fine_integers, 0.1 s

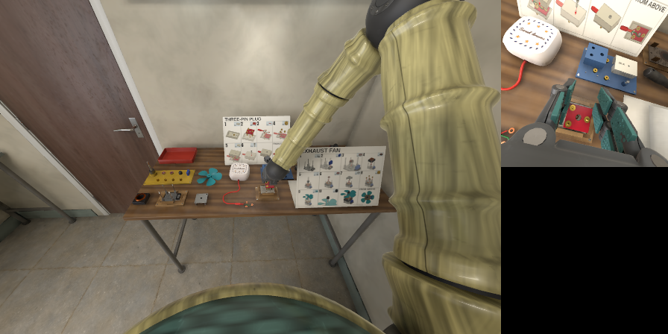R 739 -159 97, 60 -3 -80, -5 -100 1, 41. Camera 134 -8 709, 75 -7 -66, -9 -100 0
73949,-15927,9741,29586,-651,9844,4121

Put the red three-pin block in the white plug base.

73975,-15852,9617,29588,-648,9841,3097
